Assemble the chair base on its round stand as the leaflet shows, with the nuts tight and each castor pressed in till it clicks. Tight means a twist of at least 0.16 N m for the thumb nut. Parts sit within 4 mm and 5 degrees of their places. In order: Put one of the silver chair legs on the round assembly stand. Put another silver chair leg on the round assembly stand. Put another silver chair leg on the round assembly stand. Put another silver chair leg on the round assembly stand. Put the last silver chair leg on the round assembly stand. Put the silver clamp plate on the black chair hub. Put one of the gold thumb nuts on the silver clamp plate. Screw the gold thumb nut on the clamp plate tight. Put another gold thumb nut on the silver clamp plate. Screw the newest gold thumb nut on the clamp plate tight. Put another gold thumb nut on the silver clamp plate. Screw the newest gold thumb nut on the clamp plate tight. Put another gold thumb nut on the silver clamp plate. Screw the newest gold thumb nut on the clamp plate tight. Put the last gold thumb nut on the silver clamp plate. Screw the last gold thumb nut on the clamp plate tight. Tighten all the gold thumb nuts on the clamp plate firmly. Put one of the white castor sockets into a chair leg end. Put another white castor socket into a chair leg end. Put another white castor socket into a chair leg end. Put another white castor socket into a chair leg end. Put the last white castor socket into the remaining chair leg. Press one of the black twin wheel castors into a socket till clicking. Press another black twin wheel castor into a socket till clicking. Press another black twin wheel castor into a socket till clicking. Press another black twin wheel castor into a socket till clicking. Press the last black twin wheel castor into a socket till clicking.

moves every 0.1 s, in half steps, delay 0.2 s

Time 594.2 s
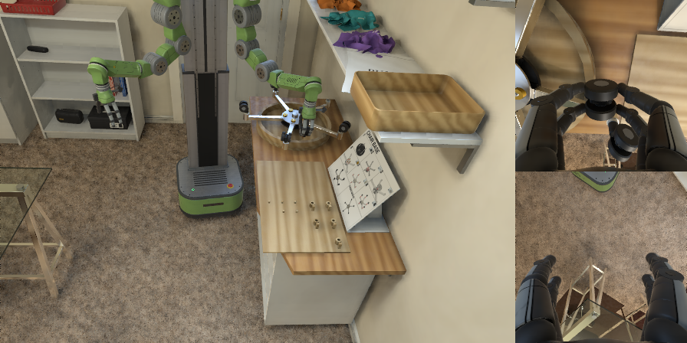C540 R337746631500600500568500426126t518426647i518574647m482574647r482426647e385701689 L582755645500600499517499401042t519529646i518471646m482471646r482529646e528705698

L561488610501430501500
L562488611501426501500
L562488611503426500500
L562488611503426500500
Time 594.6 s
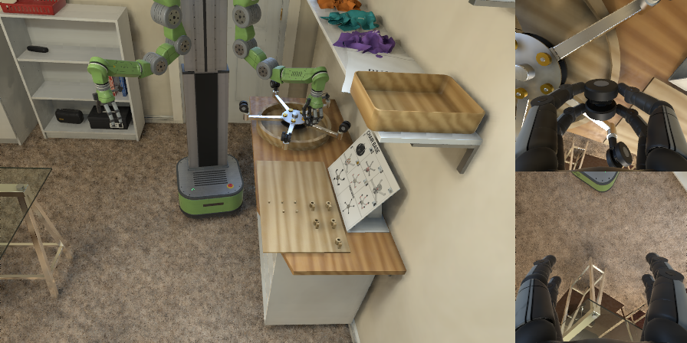C540 R337746632500600500568500426126t518426647i518574647m482574647r482426647e385701689 L595753668500600499565499424042t519529646i518471646m482471646r482529646e530706707

L562486611500426500500
L565486611501426499500
L564488610503428500500
L564488610503430500500
